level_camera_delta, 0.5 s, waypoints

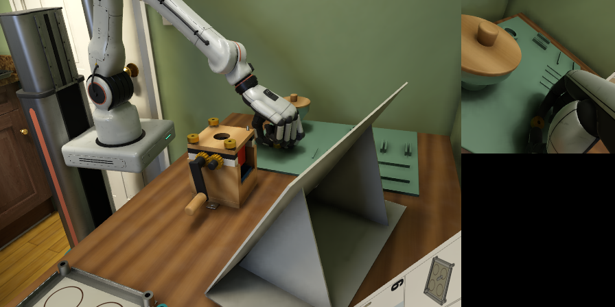R 109 456 897, 0 100 0, 91 0 -42, 7, tips 25 45 154, 25 85 156, 9 61 102, -14 57 91, -30 56 82. Base. Camera 463, -3 46 89, 100 6 0

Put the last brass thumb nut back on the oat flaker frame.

R500460500499499499493t500506498i501495498m500500492r500501492l500502494 B500500500
